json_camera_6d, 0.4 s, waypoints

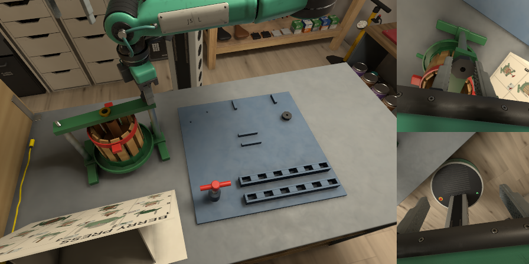R -371 -347 674, 2 56 83, -95 -24 18, 110. L -139 -100 613, 2 57 82, 51 70 -50, 32. Base. Camera 684, -2 -56 -83
{"right": {"position": [-0.371, -0.347, 0.674], "rotation": [-0.304, 0.790, -0.533, -0.953, -0.242, 0.184], "gripper": 0.110}, "left": {"position": [-0.139, -0.100, 0.613], "rotation": [0.861, -0.430, 0.271, 0.508, 0.703, -0.499], "gripper": 0.032}, "base": [0.000, 0.000, 0.000]}

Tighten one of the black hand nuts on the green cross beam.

{"right": {"position": [-0.371, -0.347, 0.674], "rotation": [-0.304, 0.790, -0.533, -0.953, -0.242, 0.184], "gripper": 0.110}, "left": {"position": [-0.139, -0.099, 0.615], "rotation": [0.923, 0.309, -0.228, -0.384, 0.772, -0.506], "gripper": 0.024}, "base": [0.000, 0.000, 0.000]}
